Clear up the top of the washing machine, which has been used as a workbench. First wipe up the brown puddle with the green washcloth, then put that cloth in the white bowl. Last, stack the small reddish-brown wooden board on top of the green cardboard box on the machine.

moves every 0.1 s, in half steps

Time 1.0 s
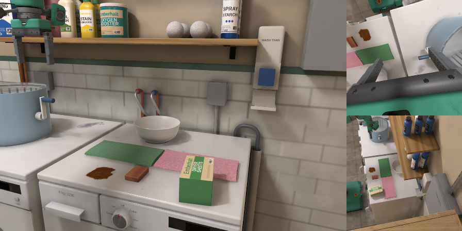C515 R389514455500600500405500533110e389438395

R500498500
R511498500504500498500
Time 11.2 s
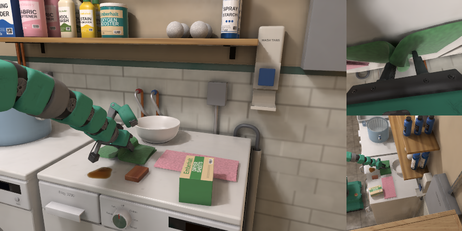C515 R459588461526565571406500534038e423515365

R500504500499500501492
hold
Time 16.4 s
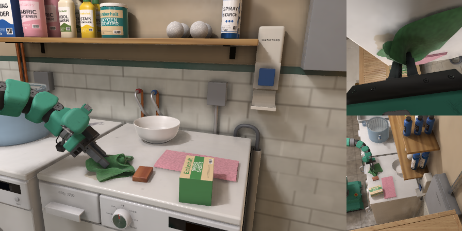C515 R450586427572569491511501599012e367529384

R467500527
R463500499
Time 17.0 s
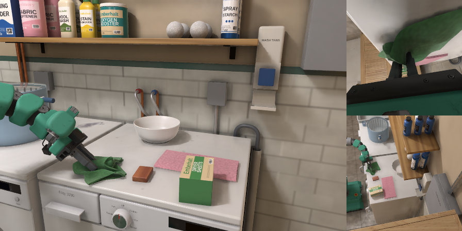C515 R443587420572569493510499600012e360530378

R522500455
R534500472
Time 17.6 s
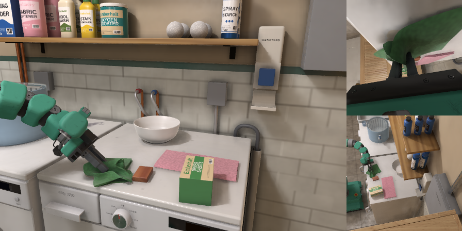C515 R451587421572569492511501599012e366529380

R485500554
R480502539
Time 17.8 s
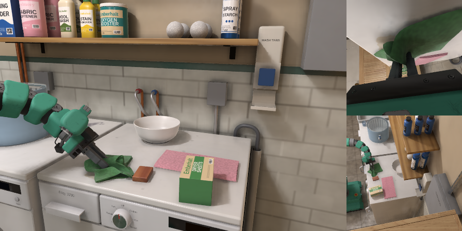C515 R449587426572569492511501599012e366530383

R488500522
hold
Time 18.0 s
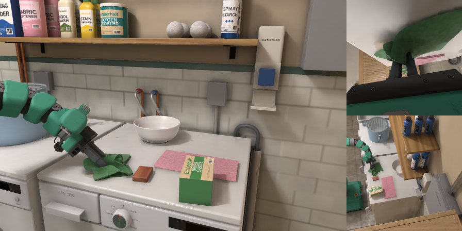C515 R448587428572569492510501599012e366531384

hold
hold
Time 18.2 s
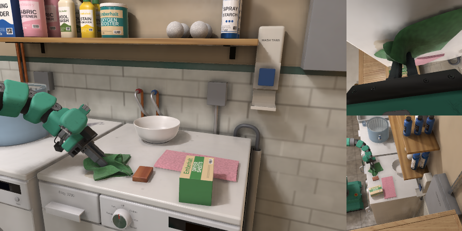C515 R448587428572569492510500599012e366530384

R503474506501494499500
R508448512501484499500
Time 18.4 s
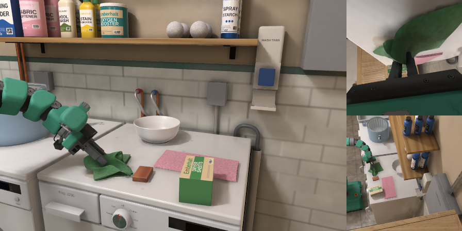C515 R449585428572569494509500600012e366529384

R511422521500476497500
R514408529500470497500
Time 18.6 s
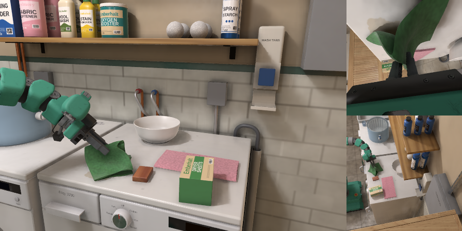C515 R450575431573569501498501600012e368524381

R520404540501464496500
R526408548503462494500
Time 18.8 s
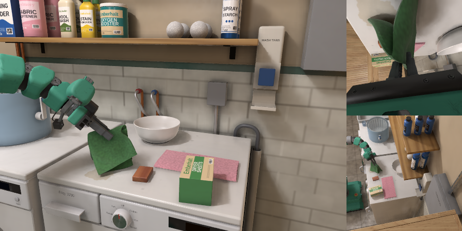C515 R453565436572568511484500599011e371518378

R532422557501462493500
R534432564503460494500
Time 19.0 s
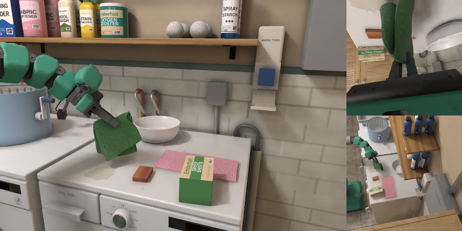C515 R455558440572567518475501597011e376513376

R537442575503460494500
R542450579504460496500
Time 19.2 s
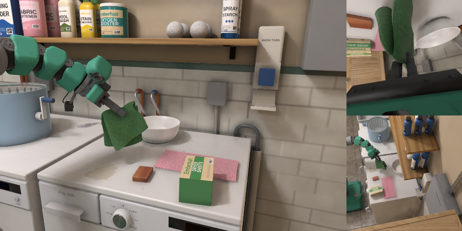C515 R460551450569566531458501591011e383509376

R548466587504460496500
R549474594505460494500
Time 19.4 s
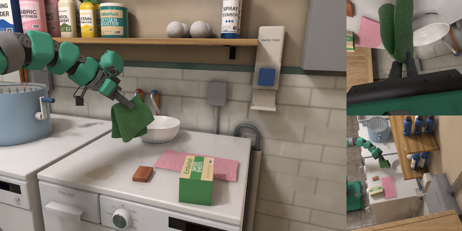C515 R466548459564565540446501584011e392507378

R551488598505462494500
R551494598507464495500
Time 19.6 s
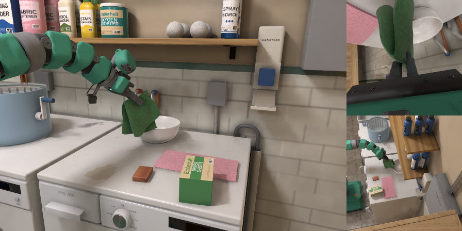C515 R472547469559564549436501577011e402508382

R552496600507464495500
R551498598507464495500
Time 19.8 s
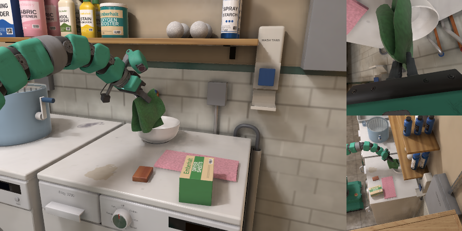C515 R478547480553563557427501568011e413510387

R550494597507466495500
R548498593506466497500
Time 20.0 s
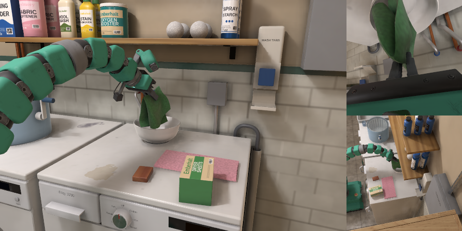C515 R483546490546562563419501559011e423513393

R540498578507472498500
R532498557507480498500
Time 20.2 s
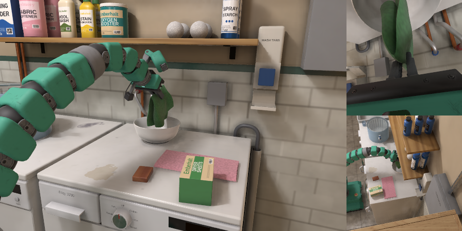C515 R488547497540561568414500551011e432519399

R515496530506488497500
R506498511
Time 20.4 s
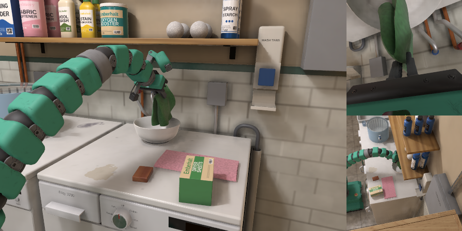C515 R489547500539560570412500548011e436522401

R497494500
hold
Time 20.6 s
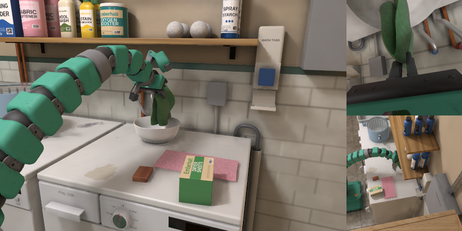C515 R489547500539560570412500548011e436522401

hold
R499496499500498500500
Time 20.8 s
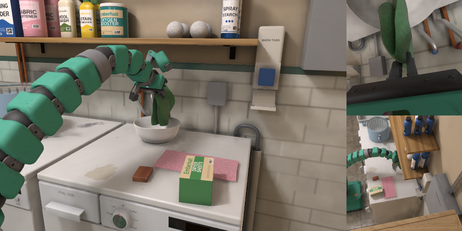C515 R489547500539560570412500548011e436522401

hold
hold
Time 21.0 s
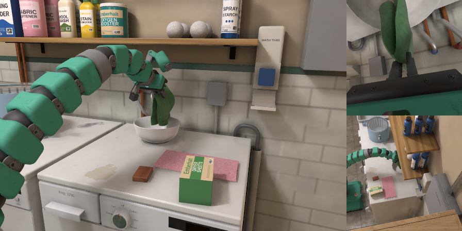C515 R489547500538560570412500548011e436522401

hold
hold
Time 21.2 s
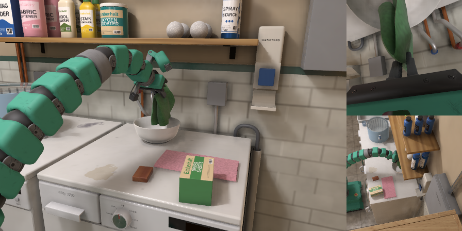C515 R489547500538560570412500548011e436522401

hold
hold
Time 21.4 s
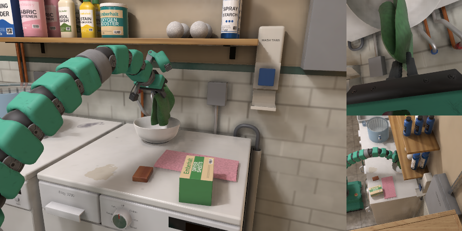C515 R489547500538560570412500548011e436522401

hold
hold
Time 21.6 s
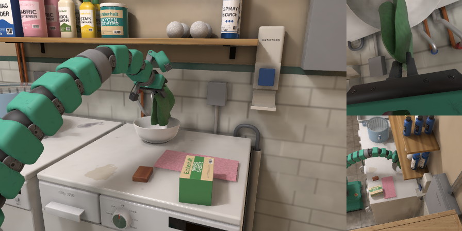C515 R489547500538560570412500548011e436522401

hold
hold
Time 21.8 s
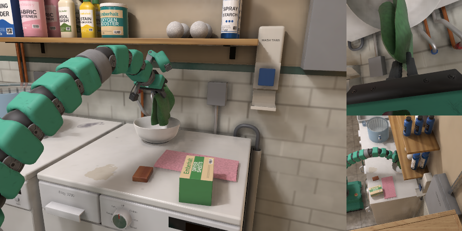C515 R489547500538560570412500548011e436522401

hold
hold
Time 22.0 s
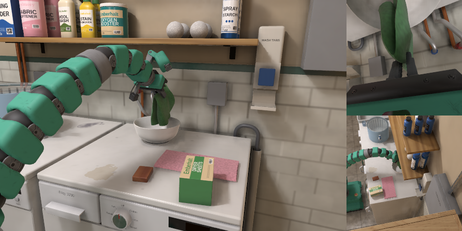C515 R489547500538560570412500548011e436522401

hold
R497510492
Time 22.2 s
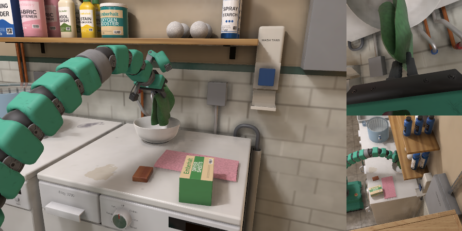C515 R489547500538560570412500548011e436522401

R491526483
R488544478
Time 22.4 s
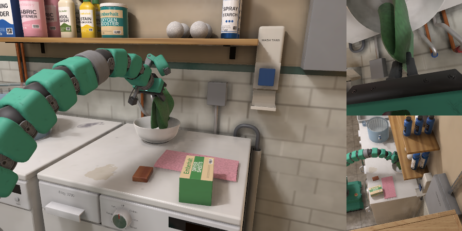C515 R488551498539559571412500548011e435520398

R488558478
R492562485
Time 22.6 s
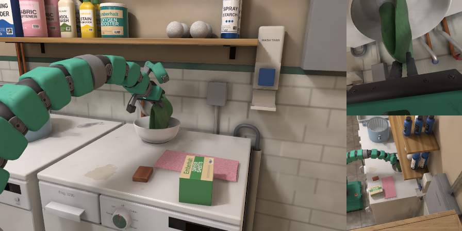C515 R487558495539559571412500548011e433519396

R495566493
R499568499
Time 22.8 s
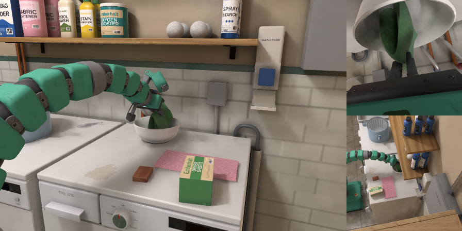C515 R487565495539559571412500548011e432521395

R500562497
R500552497
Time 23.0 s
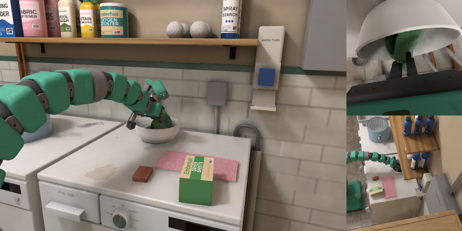C515 R487572495539559571412500548011e433523396

R499536499500500500540
R499516499500500500540
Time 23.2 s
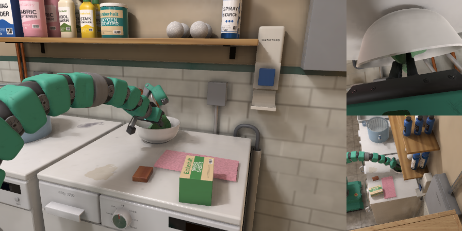C515 R487576495539559571412500548011e433524396

R499504499499500499540
R500498500499498499540
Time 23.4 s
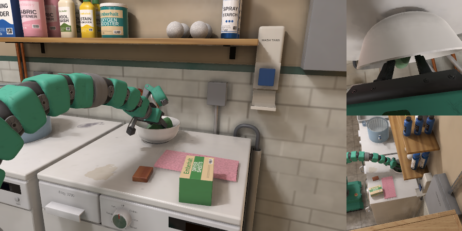C515 R487576495539560570412501548051e433524396

R500496500500498500523
hold
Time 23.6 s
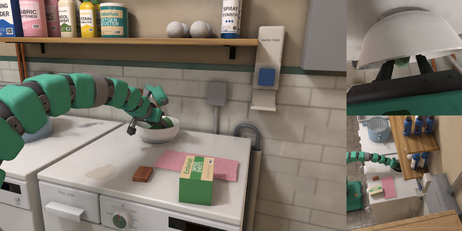C515 R487576495538560571412500547065e433525396

hold
hold
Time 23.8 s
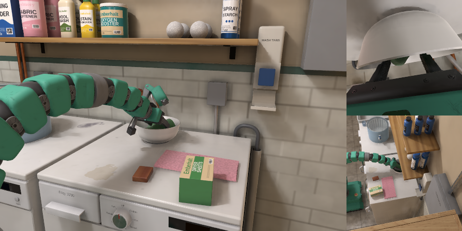C515 R487576495538560571412500547070e433524396

hold
hold
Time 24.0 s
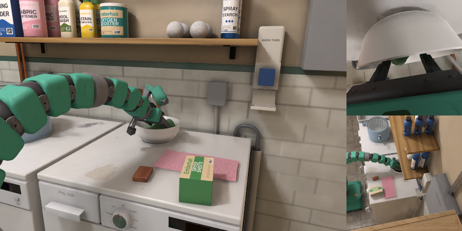C515 R487576495538560571412500547070e433524396

hold
hold
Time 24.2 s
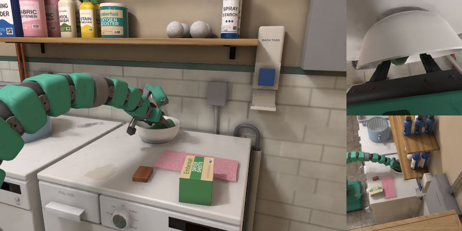C515 R487576495538560571412500547070e433524396

hold
hold
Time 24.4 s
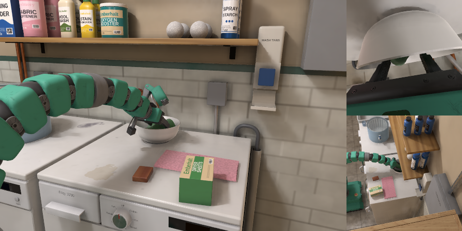C515 R487576495538560571412500547070e433524396

R495472490500500500503
R491446481500498500505
